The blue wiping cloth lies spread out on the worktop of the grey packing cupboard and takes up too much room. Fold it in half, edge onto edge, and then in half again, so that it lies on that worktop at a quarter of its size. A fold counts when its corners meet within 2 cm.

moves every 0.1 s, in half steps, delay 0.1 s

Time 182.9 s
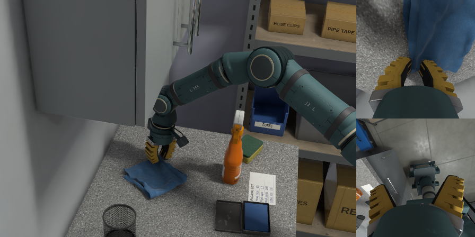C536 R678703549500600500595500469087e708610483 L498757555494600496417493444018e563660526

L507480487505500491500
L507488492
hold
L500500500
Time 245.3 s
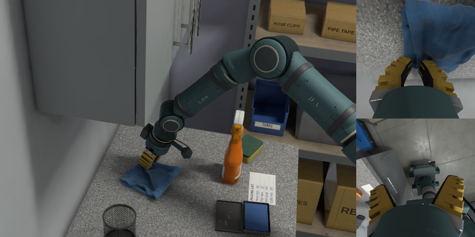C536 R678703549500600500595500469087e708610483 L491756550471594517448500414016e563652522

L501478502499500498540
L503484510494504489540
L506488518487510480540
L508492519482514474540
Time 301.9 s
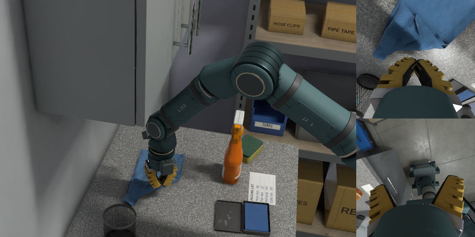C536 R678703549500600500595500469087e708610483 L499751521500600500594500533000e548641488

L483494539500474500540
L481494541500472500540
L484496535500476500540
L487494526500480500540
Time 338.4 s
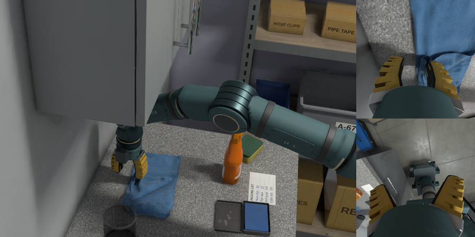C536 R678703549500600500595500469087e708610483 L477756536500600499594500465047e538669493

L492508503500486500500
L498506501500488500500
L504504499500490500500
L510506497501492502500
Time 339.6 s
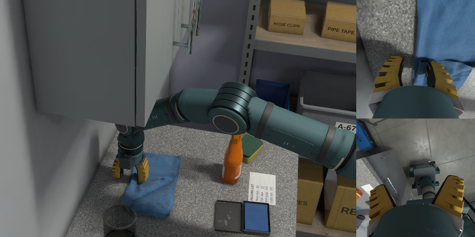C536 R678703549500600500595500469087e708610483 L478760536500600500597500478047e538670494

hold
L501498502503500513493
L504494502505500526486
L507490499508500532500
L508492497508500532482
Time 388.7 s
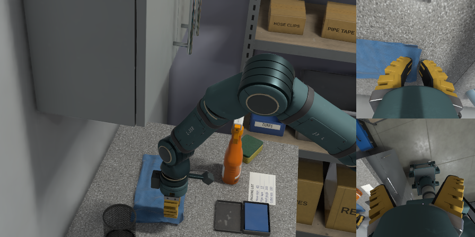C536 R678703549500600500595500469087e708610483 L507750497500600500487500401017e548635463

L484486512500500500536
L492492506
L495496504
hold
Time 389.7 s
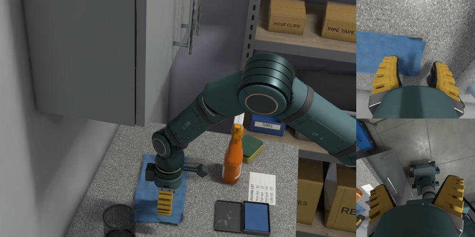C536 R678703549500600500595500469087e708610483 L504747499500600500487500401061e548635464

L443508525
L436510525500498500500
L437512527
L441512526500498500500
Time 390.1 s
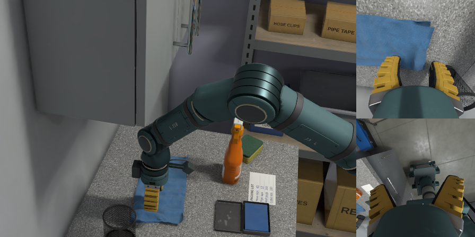C536 R678703549500600500595500469087e708610483 L494749503500600500487500401049e543642465

L456516519
L472518510
L485512504
L491506502
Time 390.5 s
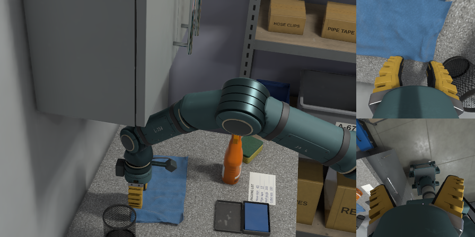C536 R678703549500600500595500469087e708610483 L485752507501600500488500401047e539651468

hold
L498502501
hold
hold
hold
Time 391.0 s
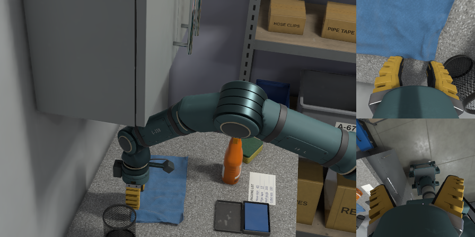C536 R678703549500600500595500469087e708610483 L484753508500600500488500401047e538653468

L499510498500498500500
L498522497500496500500
L496530498500494500500
L498528497
L499522498500498500500
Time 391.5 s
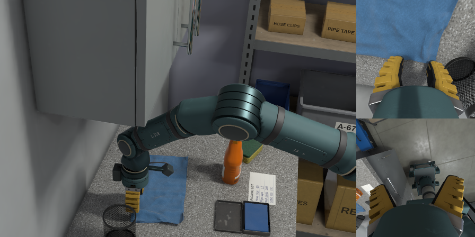C536 R678703549500600500595500469087e708610483 L483756507500600500490500400047e537655469

L502518499
L503510500
L504504499
L507500499500500500497
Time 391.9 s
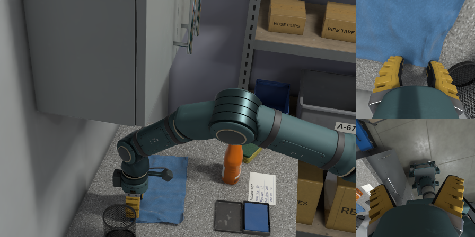C536 R678703549500600500595500469087e708610483 L483760507500600500491500400047e536658469

L512500499
L514500499
L512500499
L512500499
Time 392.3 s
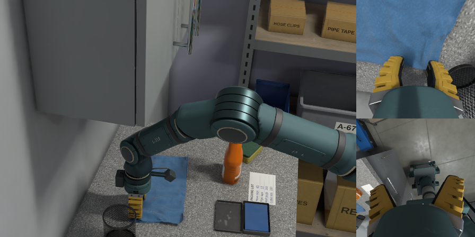C536 R678703549500600500595500469087e708610483 L485760507500600500491500400046e537656469

L510500500
L507500499
hold
hold
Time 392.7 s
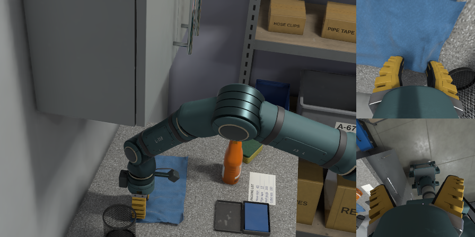C536 R678703549500600500595500469087e708610483 L487760507500600500491500400046e537655469

hold
L496500501
L490500500
L490504500
L496506501
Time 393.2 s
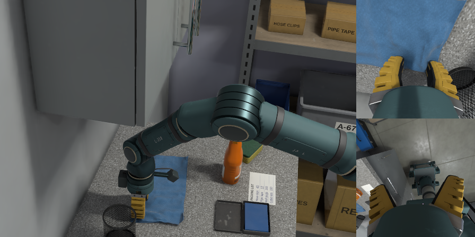C536 R678703549500600500595500469087e708610483 L486760507500600500491500400046e537656469

L501506502
L506502501
L510500500
L512500499
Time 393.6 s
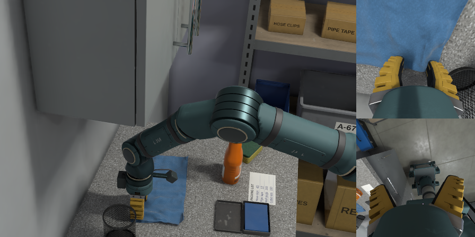C536 R678703549500600500595500469087e708610483 L486761507500600500491500400046e537656469

L512500499
L509500498
L506500498
hold
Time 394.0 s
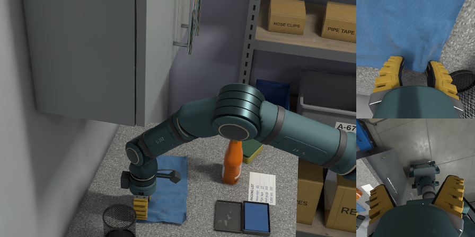C536 R678703549500600500595500469087e708610483 L488761507500600500491500400046e537655469

hold
hold
L501484502500498500500
L501470502500494500500
L502466506500482500500
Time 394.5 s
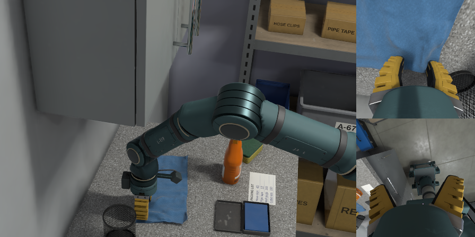C536 R678703549500600500595500469087e708610483 L489760507500600500492500400046e538654469

L505474509500470500500
L507484515500464500500
L509488518500462500500
L512494521500462500500
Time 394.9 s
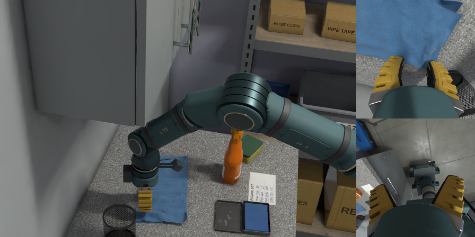C536 R678703549500600500595500469087e708610483 L490755508500600500510500401046e540649471

L511496520500462500500
L510498523500462500500
L510500523500462500500
L510500523500462500500
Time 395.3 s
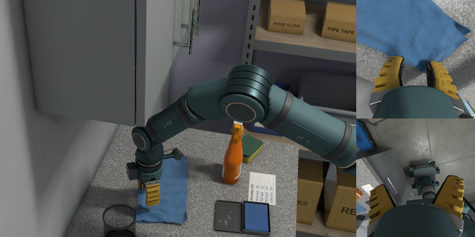C536 R678703549500600500595500469087e708610483 L492754513500600500537500407046e541647475

L510500523500460500500
L512500521500462500500e502498516
L512500521500462500500
L510500523500462500500
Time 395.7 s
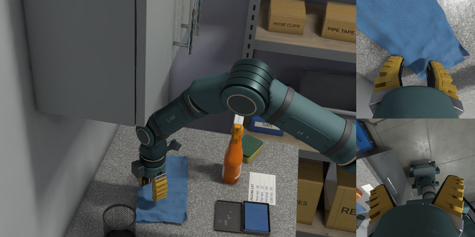C536 R678703549500600500595500469087e708610483 L494754517500600500561500421046e542647479

L510500523500462500500
L511498524500460500500
L512498521500462500500
L512500521500462500500
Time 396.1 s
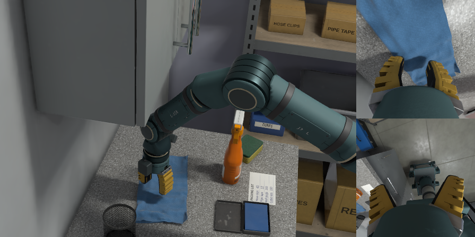C536 R678703549500600500595500469087e708610483 L496754522500600500581500441046e544646484

L512500521500462500500
L510502523499462498500
L510504523500462500500
L511508520500462500500
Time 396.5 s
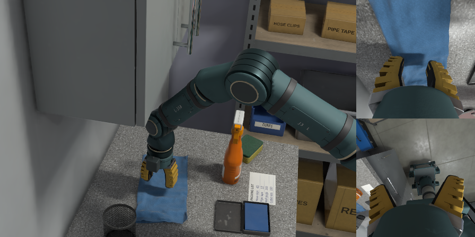C536 R678703549500600500595500469087e708610483 L499753527500600500594500465046e545645488

L508514517500462500500
L507524512500472500500
L503532508500484500500
L501532504500492500500
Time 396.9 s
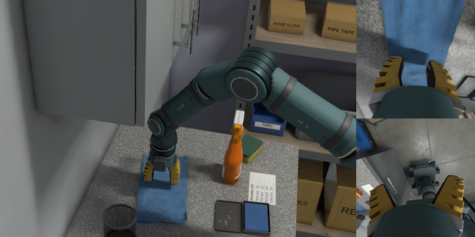C536 R678703549500600500595500469087e708610483 L501757530500600500599500490046e546647493

L501526502
L500514500
L500506500
L503504508500502500500
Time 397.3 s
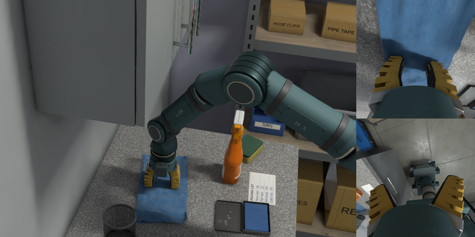C536 R678703549500600500595500469087e708610483 L501761531500600500600500494046e545651494

L505504519500504500500
L508504529500504500500
L510504535500504500500
L513504538500506500500
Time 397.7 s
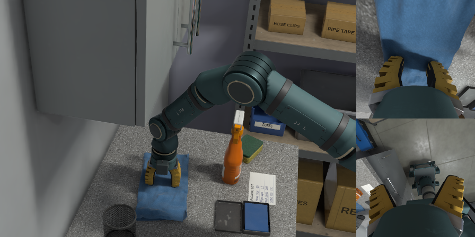C536 R678703549500600500595500469087e708610483 L502761534500600500600500492046e545651496

L512504541500506500500
L512504541500506500500
L512504541500506500500
L511504537
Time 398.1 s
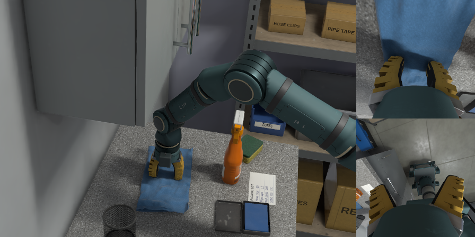C536 R678703549500600500595500469087e708610483 L504761542500600500599500488046e547653500

L510504535500504500500
L508504529499504498500
L506504523
L503504513502502499500
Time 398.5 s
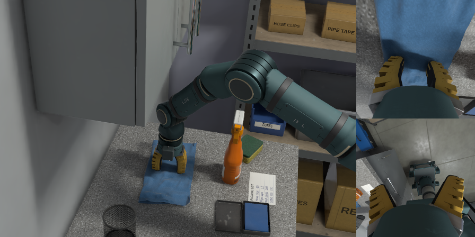C536 R678703549500600500595500469087e708610483 L506761549500600500599500486046e548655504

hold
hold
L502488499
L503472500500498500500
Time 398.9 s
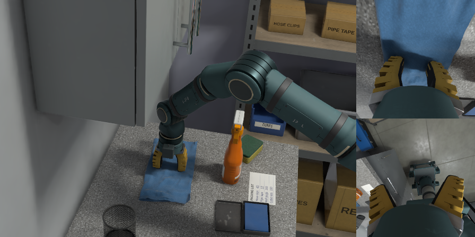C536 R678703549500600500595500469087e708610483 L506761550500600500599500485046e548655504

L502464503500486500500
L503466508500472500500
L507474515500464500500
L510480523500462500500
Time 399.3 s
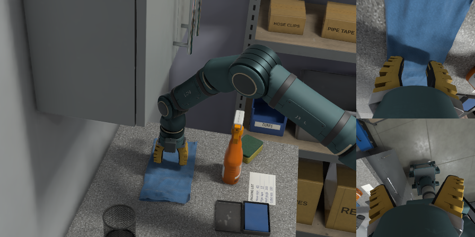C536 R678703549500600500595500469087e708610483 L507755551500600500600500495046e550651504

L513488526499462498500
L514492527500462500500e511500517
L514496527500462500500e510502515
L514496527500464500500
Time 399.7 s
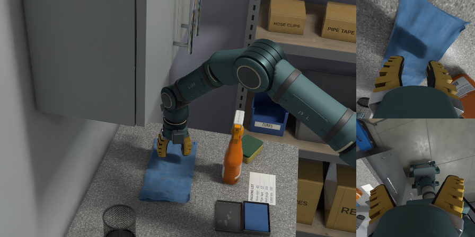C536 R678703549500600500595500469087e708610483 L509752556500600500598500522046e553649508

L514496527500464500500
L514494527500462500500
L514494527500462500500
L514494527500462500500
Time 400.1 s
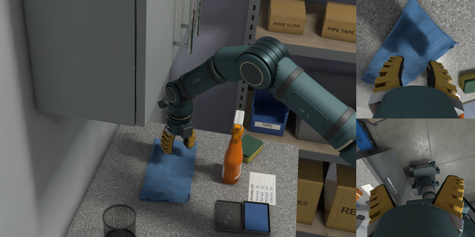C536 R678703549500600500595500469087e708610483 L512751562500600500588500547046e555650511

L515496529500462500500
L514496527500462500500
L513496526500464500500
L514494527500464500500
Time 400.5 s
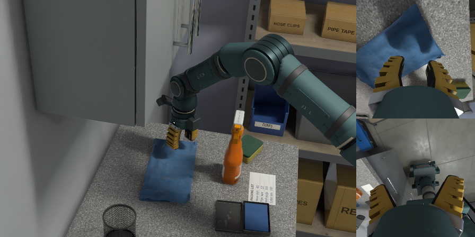C536 R678703549500600500595500469087e708610483 L515750567500600500572500570046e558650516

L515494529500462500500
L514496527500462500500
L514498527500462500500
L512498528500462500500
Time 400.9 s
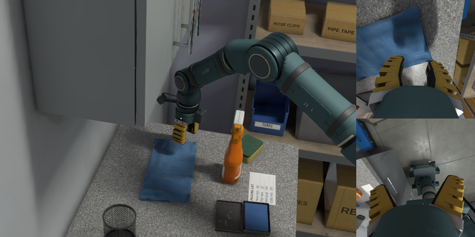C536 R678703549500600500595500469087e708610483 L518749573500600500551500586046e561651520

L511502527500464500500
L512506528500464500500
L511508524500470500500
L508508519500476500500
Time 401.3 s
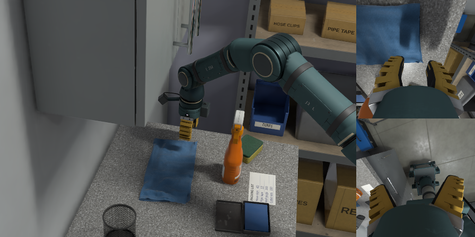C536 R678703549500600500595500469087e708610483 L520750579500600500526500596046e564653524

L504506512
L502504509500496500500
hold
L501502502
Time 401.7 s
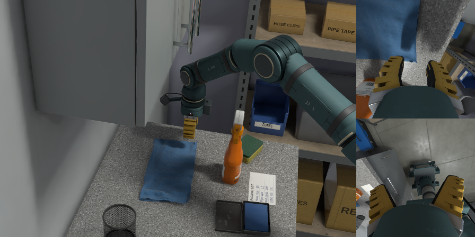C536 R678703549500600500595500469087e708610483 L521751582500600500516500599046e566656527

hold
hold
hold
L504502499500514500489
L507506499500528500500
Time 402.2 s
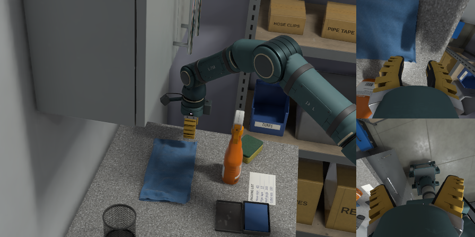C536 R678703549500600500595500469087e708610483 L522751582500600500516500599046e566656527

L509508498500536500500
L509508498500536500500
L509506498500536500500
L512508499500536500500
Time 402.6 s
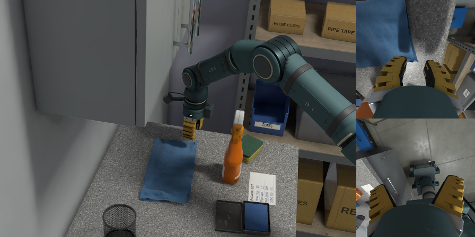C536 R678703549500600500595500469087e708610483 L523753582500600500540500592037e565656526

L510508497500536500500
L509508498500536500500
L507508499500536500500
L507512499500534500500
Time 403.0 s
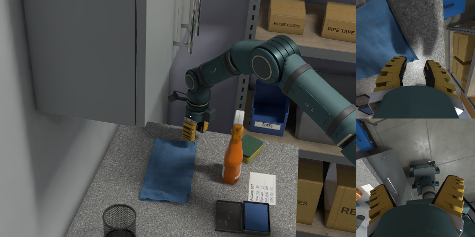C536 R678703549500600500595500469087e708610483 L525754581500600500563500578037e564655525

L507518499500528500500
L507522499500522500500
L504524499
L503524500500504500500
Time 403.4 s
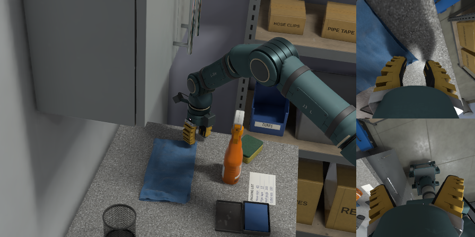C536 R678703549500600500595500469087e708610483 L527758581500600500576500565037e564657525

L508516507
L513506513
L518500516
L518500514
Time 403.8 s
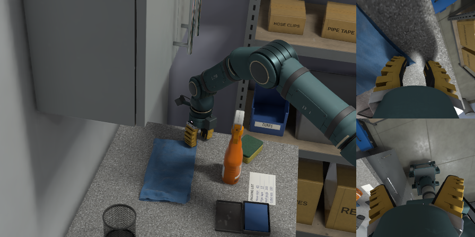C536 R678703549500600500595500469087e708610483 L529761583500600500577500564037e564659527

L514504512
L510508510
L508508507
hold
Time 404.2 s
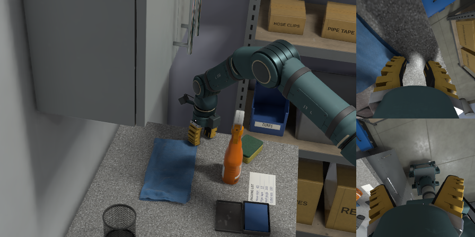C536 R678703549500600500595500469087e708610483 L531761585500600500577500564038e565660528

L503506500
L500504500
L500492500
L496482495e492486486
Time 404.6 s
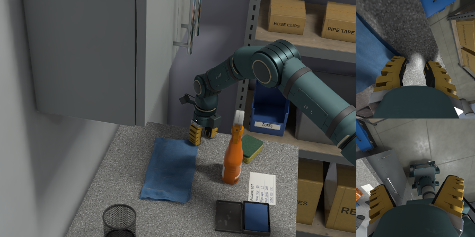C536 R678703549500600500595500469087e708610483 L532761585500600500577501564037e566660529

L483478485
L470486475
L467498478498500501500
L473510485497500502500
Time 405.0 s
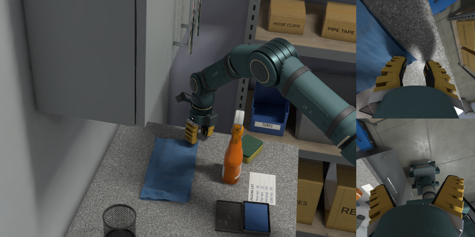C536 R678703549500600500595500469087e708610483 L528758582500600500577500564037e564658526

L484518492
L495520497
L499516498
L500510500
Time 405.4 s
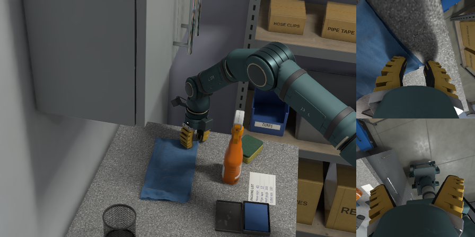C536 R678703549500600500595500469087e708610483 L525761581499600499577502564037e562660526

L500506500
hold
L501506502500500500500
hold
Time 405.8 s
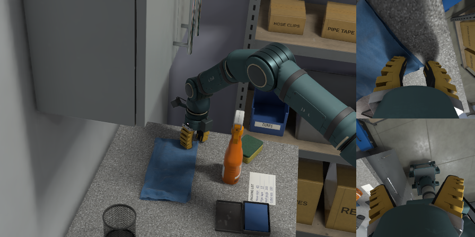C536 R678703549500600500595500469087e708610483 L525762580498600498576502564037e562661526

hold
hold
L500506500500500500475
hold
hold
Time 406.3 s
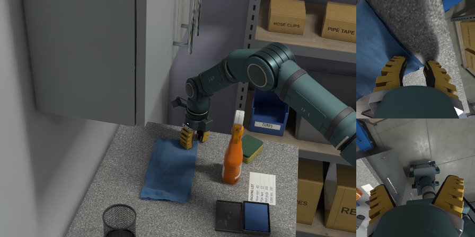C536 R678703549500600500595500469087e708610483 L525762580498600498576503565037e563661526

L499506498
hold
hold
L501504502502500499496
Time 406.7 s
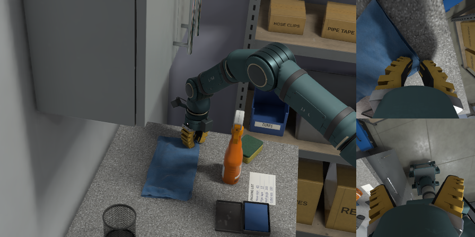C536 R678703549500600500595500469087e708610483 L525762580498600498576503565015e563661526

hold
hold
hold
L501504502499500498493
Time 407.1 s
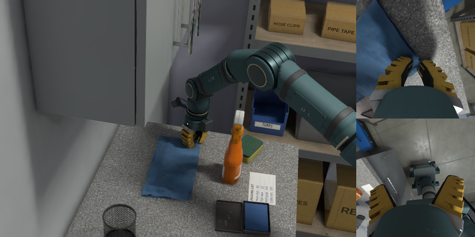C536 R678703549500600500595500469087e708610483 L525762580498600499576502565014e562661526

L501504502499500498493
hold
hold
hold
